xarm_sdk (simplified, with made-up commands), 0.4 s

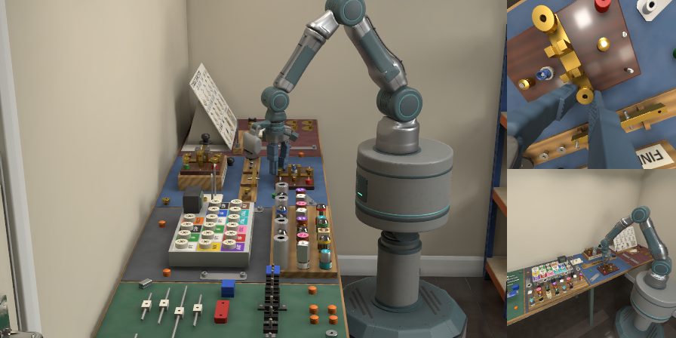R 496 132 799, 0 0 -100, 78 63 0, 24. Base. Camera 842 2542 1626, -11 -94 -32, -99 12 -1
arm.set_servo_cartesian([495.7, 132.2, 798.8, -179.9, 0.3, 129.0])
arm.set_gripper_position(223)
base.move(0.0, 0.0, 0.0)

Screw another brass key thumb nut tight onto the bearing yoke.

arm.set_servo_cartesian([495.7, 130.9, 798.6, -180.0, 0.4, 121.8])
arm.set_gripper_position(6)
base.move(0.0, -0.1, 0.0)
